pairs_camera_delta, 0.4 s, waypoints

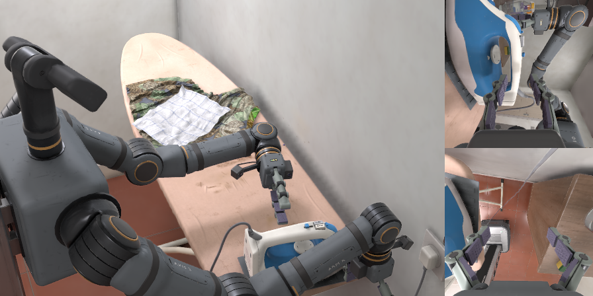R 310 325 1605, 0 77 64, 49 56 -67, 106. L 140 143 1711, 16 73 -66, 4 -67 -74, 47. Camera 1342, 0 -77 -64

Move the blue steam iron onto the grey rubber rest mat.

R: position x=+0 y=+0 z=+0 rotation rx=+0.0 ry=+0.1 rz=-0.1 | L: position x=-24 y=-68 z=+25 rotation rx=+0.0 ry=+0.1 rz=+0.2 grip=-1
